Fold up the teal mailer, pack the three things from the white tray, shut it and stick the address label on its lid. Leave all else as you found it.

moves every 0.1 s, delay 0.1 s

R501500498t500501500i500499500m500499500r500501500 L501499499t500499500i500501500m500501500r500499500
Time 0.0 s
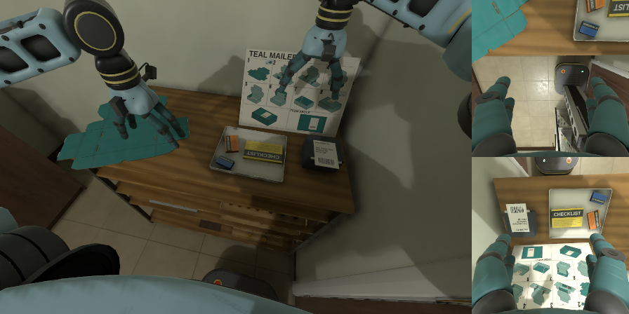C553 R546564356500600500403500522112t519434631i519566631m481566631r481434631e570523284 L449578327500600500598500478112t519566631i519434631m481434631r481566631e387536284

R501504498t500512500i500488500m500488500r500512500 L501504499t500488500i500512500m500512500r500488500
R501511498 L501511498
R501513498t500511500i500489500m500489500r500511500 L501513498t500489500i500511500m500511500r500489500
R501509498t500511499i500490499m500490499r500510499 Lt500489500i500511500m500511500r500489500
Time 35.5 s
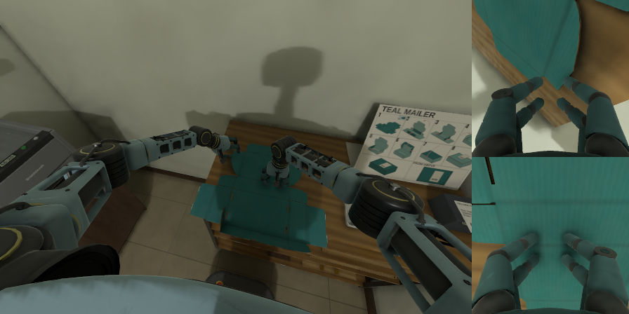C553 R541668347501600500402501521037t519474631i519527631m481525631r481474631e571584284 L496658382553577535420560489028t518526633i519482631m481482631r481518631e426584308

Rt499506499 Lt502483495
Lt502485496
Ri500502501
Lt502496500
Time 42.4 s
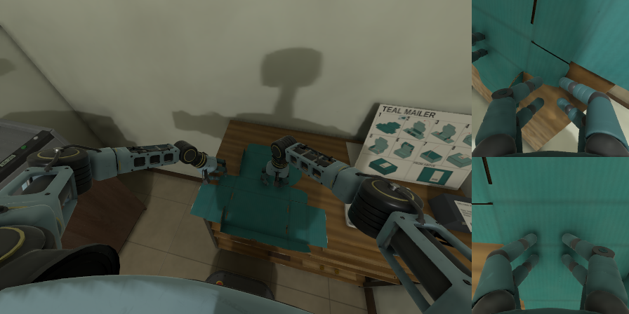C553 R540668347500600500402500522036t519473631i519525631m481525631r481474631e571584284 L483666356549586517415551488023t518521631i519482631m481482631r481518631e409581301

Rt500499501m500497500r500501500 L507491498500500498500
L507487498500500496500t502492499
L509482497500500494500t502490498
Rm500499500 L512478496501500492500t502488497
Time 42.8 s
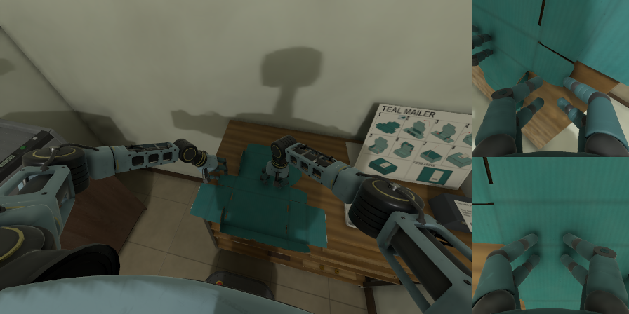C553 R540668347500600500402500522036t519474631i519526631m481524631r481475631e571584284 L483663356550585517415552489028t517526633i519482631m481482631r481518631e408580301

L518476494501500491500t502486497e492494497
L524476493501500490500t502485496e494495498
Ri500506502m500500501 L530479491501501489500t502484496e498498500
Rt500500501i500506502m500501501 L533484492501501488500t502489497
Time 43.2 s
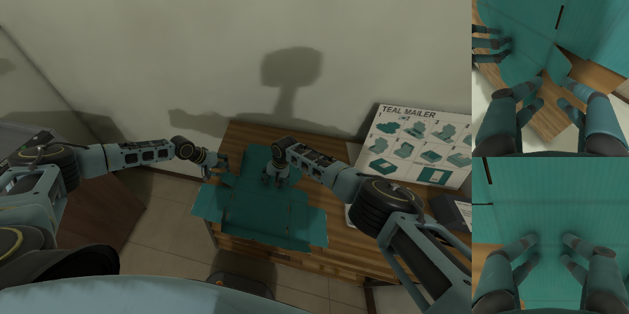C553 R541668347501600500402501522036t519473631i519526631m481523631r481474631e572584284 L487655355556581518419559490022t518520631i519482631m481482631r481518631e405577300

Rm500501501 L533490492501501489500t501496499
Ri500505502m500501501 L533495492501500489500t500501500
L532500492502500491500t500503501
Rm500501501r500499501 L531507492t500504501
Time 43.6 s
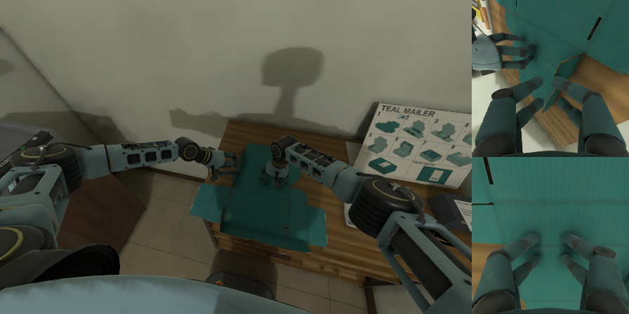C553 R539668347500600500402500521036t519475631i519527631m481524631r481475631e570584284 L497650352566573519427568492012t520510629i519482631m481482631r481518631e405578300

Ri500504502 L529515493t500504502
Rm500502501 L527523494t499505502
Rm500503500r500499500 L524530494t499505502
L520534495t499504501
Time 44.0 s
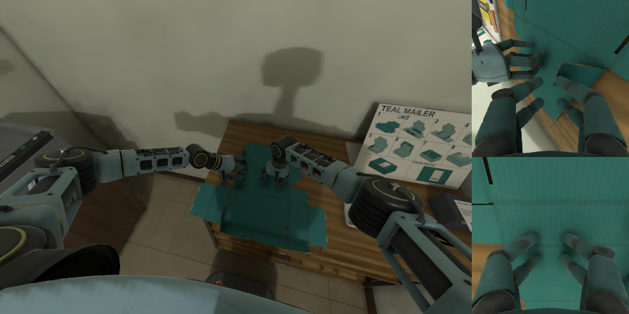C553 R540668347500600500402500521036t519474631i519526631m481524631r481475631e570584284 L507654350570569520431572493016t520514630i519482631m481482631r481518631e411583302

L515530497t499503501
Ri500504501m500503500r500498500 L508520498t499503500
L501499501
L493474505e487484504
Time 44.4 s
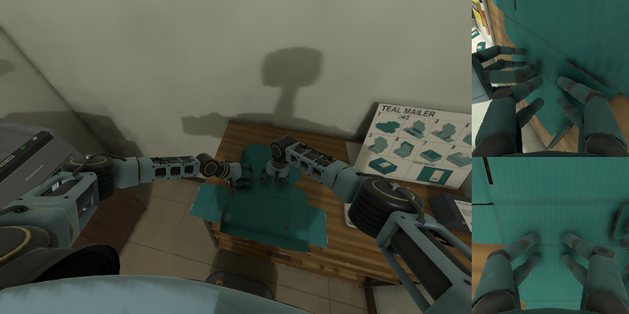C553 R540668347500600500402500522036t518474631i519526631m481526631r481475631e570584284 L513663348570569519431572493019t518517631i519482631m481482631r481518631e418589302

L487453510500500500500t500503501e478473505
L484441512
R502504496502500500500t500505500i500496500m500496500r500504500 L488448507499502503500t500507500i500493500m500492500r500508500
R504488492i500495500e527492497 L497471496499505510500
